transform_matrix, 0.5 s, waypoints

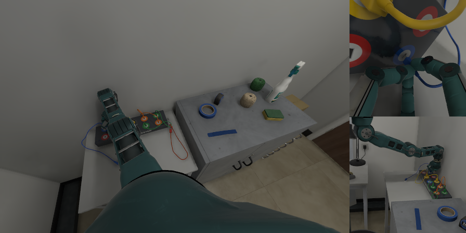R 615 303 73, -3 65 -76, -8 75 65, 4, tips 0 3 146, 12 7 151, -12 7 151. Base. Camera 102 -18 712, 59 -14 -79, -23 -97 0
matrix: -0.996 -0.077 -0.035 0.615 -0.081 0.752 0.654 0.303 -0.025 0.655 -0.755 0.073; gripper: 0.004; thumb: 0.000 0.003 0.146; index: 0.012 0.007 0.151; middle: -0.012 0.007 0.151
base: 0.000 0.000 0.000

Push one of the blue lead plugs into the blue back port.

matrix: -0.996 -0.076 -0.036 0.613 -0.081 0.754 0.652 0.303 -0.022 0.653 -0.757 0.074; gripper: 0.000; thumb: 0.000 0.007 0.143; index: -0.007 -0.004 0.139; middle: 0.007 -0.005 0.139
